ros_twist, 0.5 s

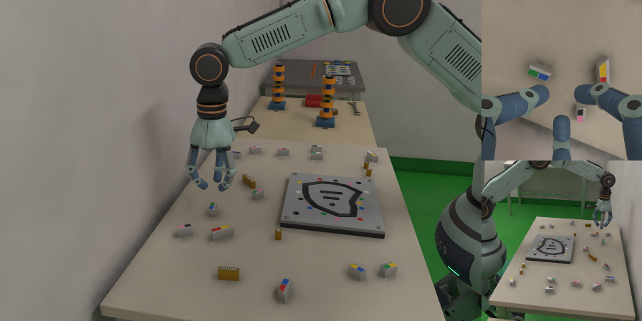R 589 -32 101, -1 -1 -100, 28 96 -1, 29, tips 0 -22 146, 19 11 147, -20 11 147. Base. Camera 574 731 484, -5 -91 -40, -100 5 0

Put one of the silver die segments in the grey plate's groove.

twist: {linear: {x: 0.089, y: 0.065, z: -0.057}, angular: {x: 0.00, y: 0.00, z: -0.11}}
gripper: {position: 0.029}
thumb: {thumb_x: 0.000, thumb_y: 0.000, thumb_z: 0.000}
index: {index_x: 0.000, index_y: 0.000, index_z: 0.000}
middle: {middle_x: 0.000, middle_y: 0.000, middle_z: 0.000}
cmd_vel: {linear: {x: 0.000, y: 0.000}, angular: {z: 0.000}}
